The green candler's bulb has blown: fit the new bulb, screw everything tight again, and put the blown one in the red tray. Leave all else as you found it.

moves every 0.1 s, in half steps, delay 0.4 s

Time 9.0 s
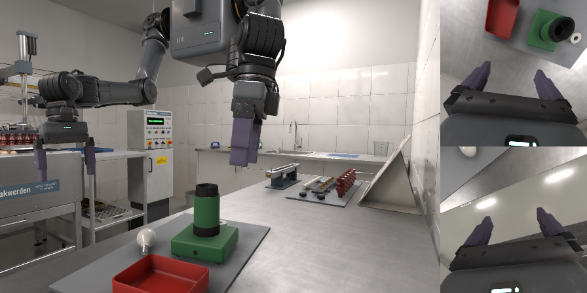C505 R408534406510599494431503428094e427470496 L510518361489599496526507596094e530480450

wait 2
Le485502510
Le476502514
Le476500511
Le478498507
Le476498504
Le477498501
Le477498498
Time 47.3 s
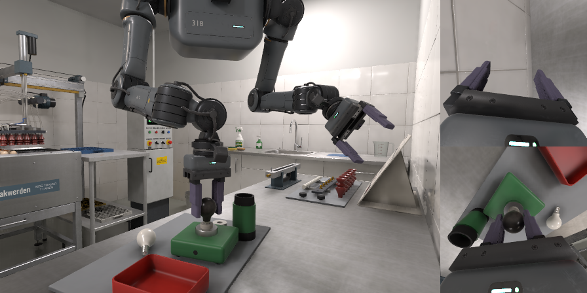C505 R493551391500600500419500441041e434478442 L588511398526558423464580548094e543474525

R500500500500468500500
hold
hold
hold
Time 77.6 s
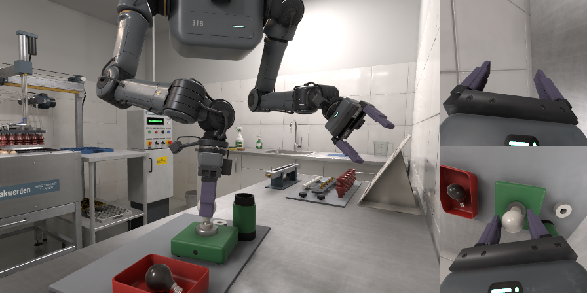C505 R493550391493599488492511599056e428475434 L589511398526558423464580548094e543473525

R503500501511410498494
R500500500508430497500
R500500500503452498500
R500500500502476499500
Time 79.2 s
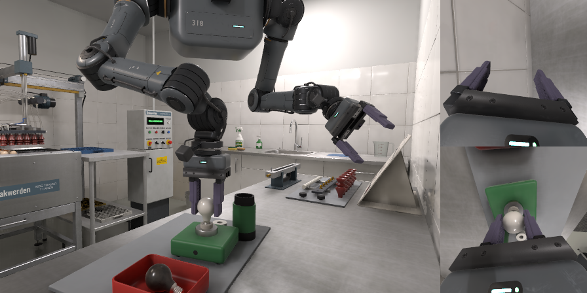C505 R493551391500600500407500538042e425466418 L589511398526558423464580548094e543473525

R502502499500614500500
R502502499500614500500
R502502499500614500500
R502502499500616500500
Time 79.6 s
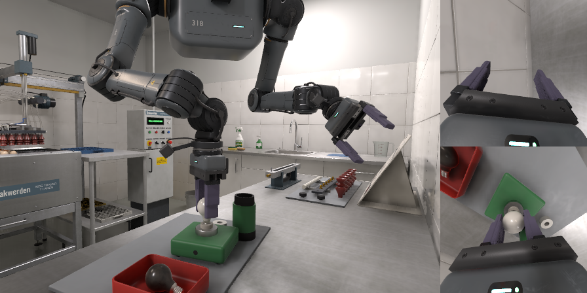C505 R493551391500600500468500595041e428472427 L588511398526558423464580548094e543474525

R502502499500614500500
R502502499500614500500
R502502499500616500500
R502502499499616498500
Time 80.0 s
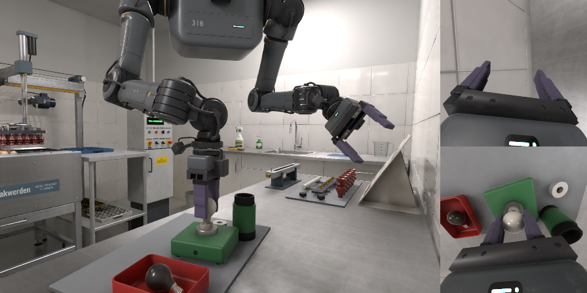C505 R493551391500600500551500586041e432477438 L588511398526558423464580548094e543474525

R502502499499614498500
R502502499499614498500
R502502499499616498500
R502502499500616500500
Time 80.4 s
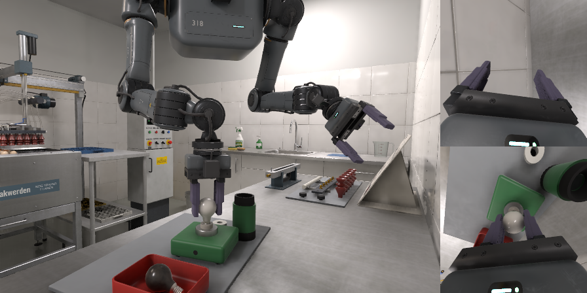C505 R493551391499600500599501516042e437481451 L588511398526558423464580548094e543474525

R500502500500614500500
R500502500499614498500
R500502500500614500500
R500502500500614500500
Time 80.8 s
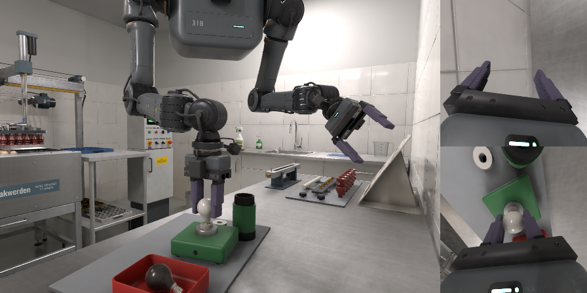C505 R493551391500600500576500434041e438482459 L589511398526558423464580548094e543474525

R500502500498614501500
R500502500500614500500
R500502500500608500500e510500501
R500502500500588500500
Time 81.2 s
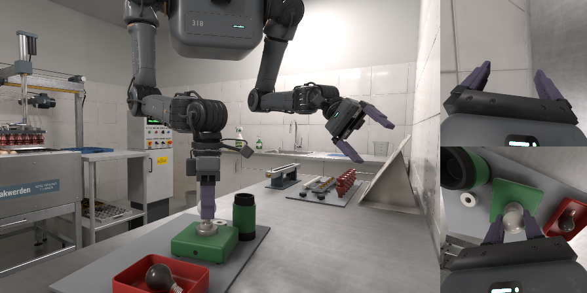C505 R493551391500600500498500400041e440482463 L589511398526558423464580548094e543474525

R500502500500562500513e519498497
R500500500500532500500
R500500500500510500500
hold
